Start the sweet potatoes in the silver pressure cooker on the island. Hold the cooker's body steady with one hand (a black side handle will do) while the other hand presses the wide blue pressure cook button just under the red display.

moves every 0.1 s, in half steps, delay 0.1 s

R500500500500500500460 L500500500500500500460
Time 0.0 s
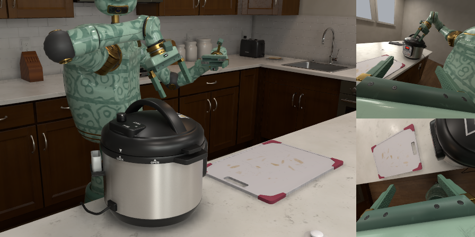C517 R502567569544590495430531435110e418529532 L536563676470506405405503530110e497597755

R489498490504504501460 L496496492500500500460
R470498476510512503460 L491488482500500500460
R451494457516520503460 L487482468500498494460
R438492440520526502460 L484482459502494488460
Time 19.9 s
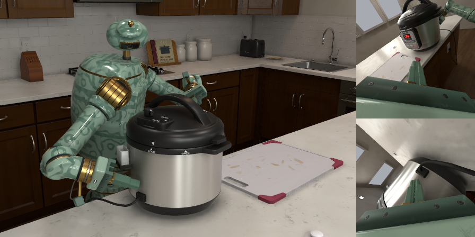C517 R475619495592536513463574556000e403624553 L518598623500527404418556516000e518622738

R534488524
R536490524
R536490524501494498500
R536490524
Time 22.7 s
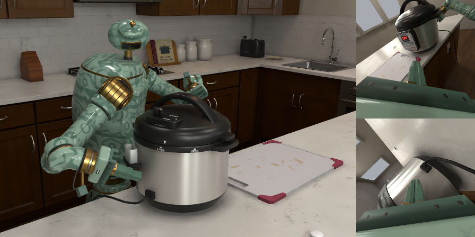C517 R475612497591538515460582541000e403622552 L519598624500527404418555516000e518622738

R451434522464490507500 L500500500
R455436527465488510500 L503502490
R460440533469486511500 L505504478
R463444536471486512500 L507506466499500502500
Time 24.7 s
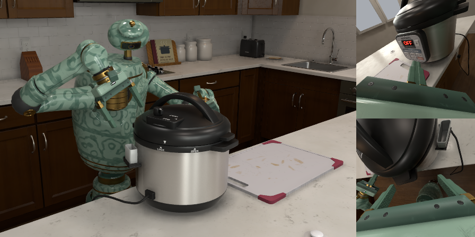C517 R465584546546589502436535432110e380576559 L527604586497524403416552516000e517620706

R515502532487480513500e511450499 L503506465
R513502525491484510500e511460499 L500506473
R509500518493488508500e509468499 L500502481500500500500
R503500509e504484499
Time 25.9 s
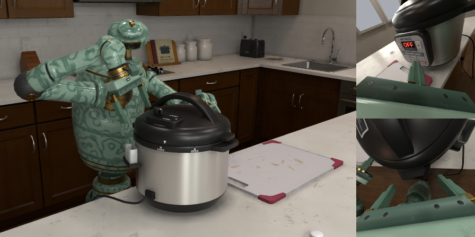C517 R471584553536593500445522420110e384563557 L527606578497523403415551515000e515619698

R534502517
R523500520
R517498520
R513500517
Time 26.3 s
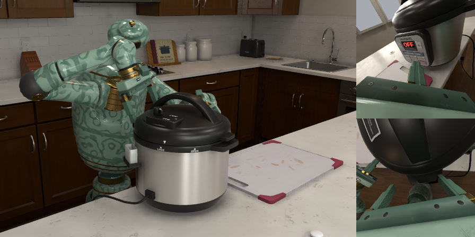C517 R478585557536593500444521420110e392561550 L527606578497523403415551515000e515619698

R514498515
R510498509
R506498506 L500500500
R506498506499498497500
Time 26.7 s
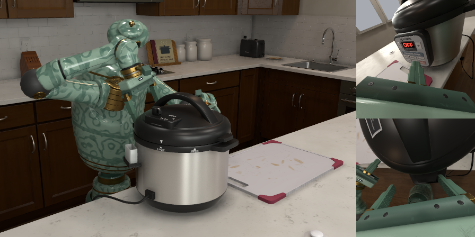C517 R479585558536593499443521420110e393560549 L527606578497523403415551515000e515619698

hold
hold
R485498487 L504502495
R466502468 L505504485
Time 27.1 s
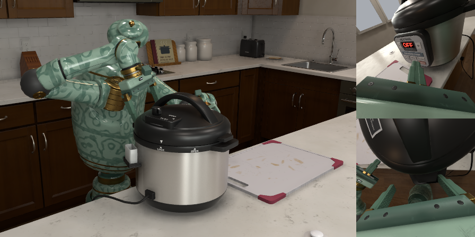C517 R479585558536593499443521420110e393559549 L527606577497523403415551515000e515619698

R469522471 L504506474
R486540485 L504508470
R505548497 L506508470
R512544502 L506506477
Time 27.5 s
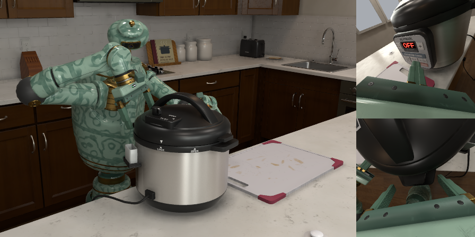C517 R475591553537593499444521420110e388566552 L528608572497523403415551515000e514617694

R510532503500500500500 L504504482
R503520503 L502502486
R501510503 L502502492
hold
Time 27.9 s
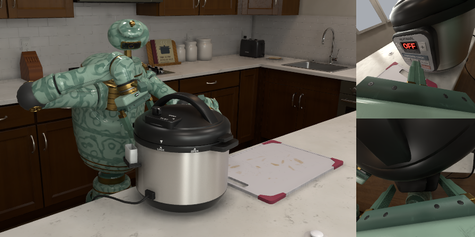C517 R476597553536593499444521420110e388570551 L529609568497523403415551515000e512616689

hold
R499498502500500500460
R497498501500500500460
R501498503501500498460
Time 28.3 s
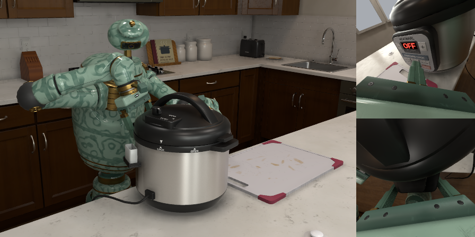C517 R476598553536593499444521420090e388570551 L529609568497523403415551515000e512616689

R501496503500498500490 L499498502
R501496503500498500490
R501496503500498500490
hold
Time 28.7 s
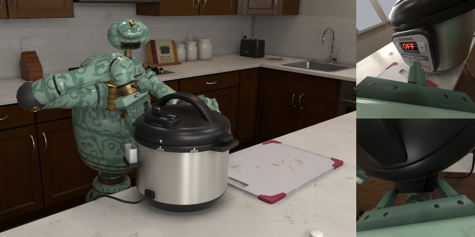C517 R476598553536593499444521420090e388570551 L529609568497523403415551515000e512616689

hold
hold
hold
hold
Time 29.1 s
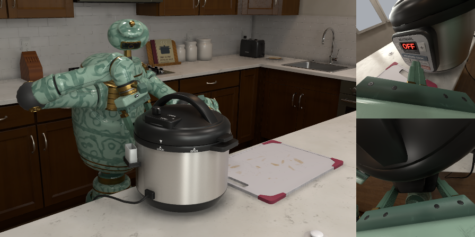C517 R476598553536593499444521420090e388570551 L529609568497523403415551515000e512616689

hold
L501498503
hold
hold
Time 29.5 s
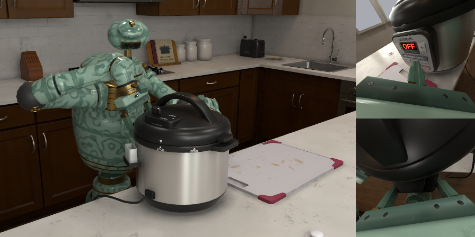C517 R476598553536593499444521420090e388570551 L529609568497523403415551515000e512616689

L499500502
hold
L500500500
L499500491
L495502482
L492502479
L490502480e497490484
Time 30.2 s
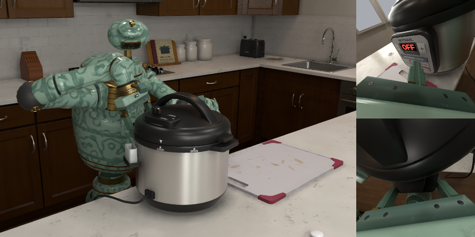C517 R476598553536593499444521420090e388570551 L529609566497523403415551515000e511615687

L490500484e501486490
L491498489e504484495
Le503488497
R503496503 L497498497
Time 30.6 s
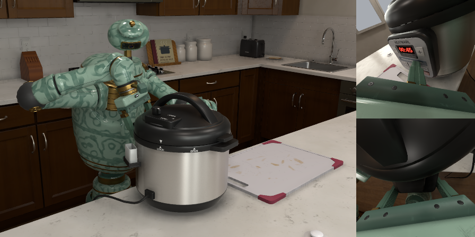C517 R476598553536593499444521420090e388570551 L527609563497523403415551515000e511613685

L505498510
L514496528
L517490556
L514486572
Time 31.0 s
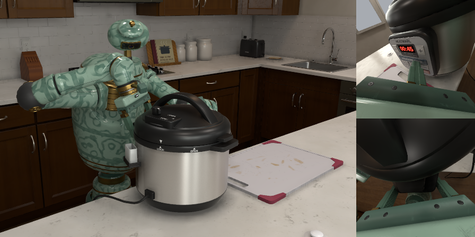C517 R476598553536593499444521420090e388570551 L528609565497524403415551515000e513612687

R501496503 L507490551
L502494520
hold
hold
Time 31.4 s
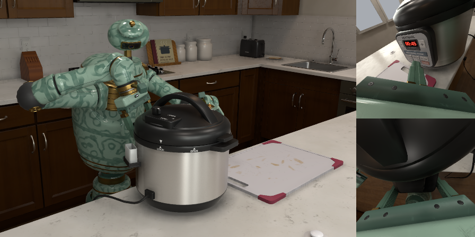C517 R476598553536593499444521420090e388570551 L530607575497523403415551515000e517614697

R501496503501500498520 L499496515500500500540
R501494503 L501494528500500500540
R497484501497498497500 L502490540500500500540
R490472497494498494500 L500488546500500500540
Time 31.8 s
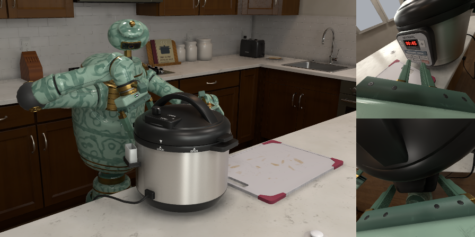C517 R476597553537593500444522420110e388570551 L530607577497523403415551515039e518615699

R478450491488500486500e476514522 L498486552500502500540
R468428483483500480500e470524528 L500486552500502500532
R460412474479498474500e475538524 L499486548
R457408465478500472500e482544517 L500490540
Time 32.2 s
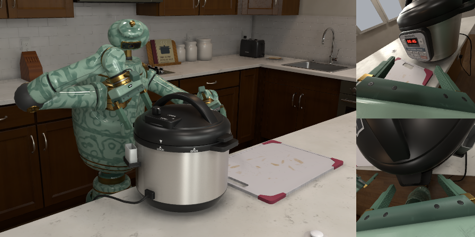C517 R472587551545589492446520418110e384573555 L531604588497523403416551515110e520616709

R457416463479500474500e492542506 L500492532
R462430469483500480500e501530498 L499492523
R476458482489500488500 L500496513
hold
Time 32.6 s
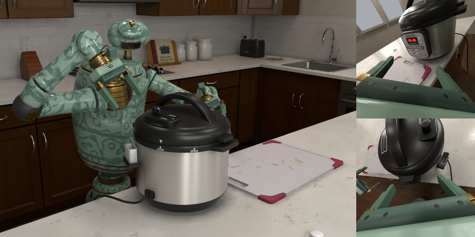C517 R463570545560577480450517415110e381581557 L531602595497523403416552515110e522616715

L500500500
hold
R500500500
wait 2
R500500500
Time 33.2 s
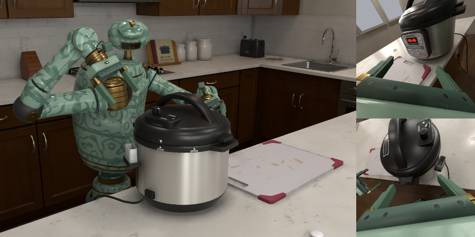C517 R462568544561576479450516415110e381582557 L531602595497523403416551515110e522616716

hold
hold
hold
hold
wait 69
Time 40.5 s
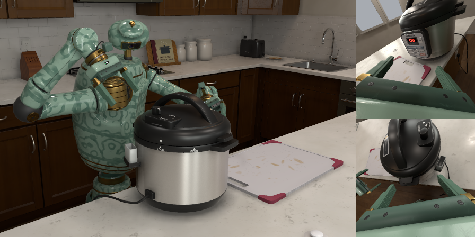C517 R462568544561576479450516415110e381582557 L531602595497523403416551515110e522616715

hold
hold
hold
hold
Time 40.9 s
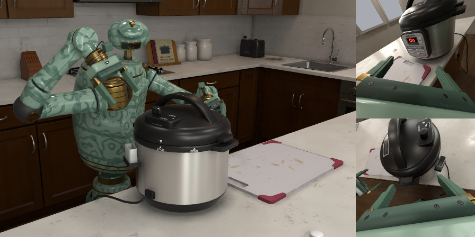C517 R462568544561576479450516415110e381582557 L531602595497523403416551515110e522616715

hold
hold
hold
hold
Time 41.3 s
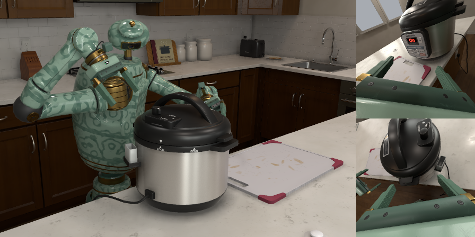C517 R462568544561576479450516415110e381582557 L531602595497523403416551515110e522616715

done
